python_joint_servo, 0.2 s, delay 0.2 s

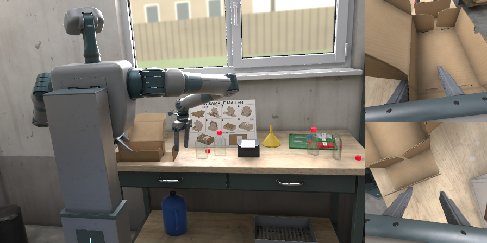R joints 78 43 -106 104 79 -64 1, 561 -217 53, -1 11 -99, 88 -47 -6, 73. L joints 53 42 -82 91 101 -40 -59, 580 89 20, 5 -72 -69, -100 -6 -1, 60. Torso joints 879. Base. Camera -1142 -631 690, 94 22 -26, 20 -98 -8
right.servo_j([1.368, 0.758, -1.844, 1.807, 1.375, -1.114, 0.020])
right.gripper.move(0.073)
left.servo_j([0.920, 0.738, -1.435, 1.590, 1.770, -0.698, -1.033])
left.gripper.move(0.060)
torso.move(0.879)
base.move(0.000, 0.000, 0.000)

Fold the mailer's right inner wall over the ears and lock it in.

right.servo_j([1.380, 0.729, -1.791, 1.839, 1.470, -1.054, 0.044])
right.gripper.move(0.074)
left.servo_j([0.917, 0.736, -1.451, 1.591, 1.733, -0.682, -1.020])
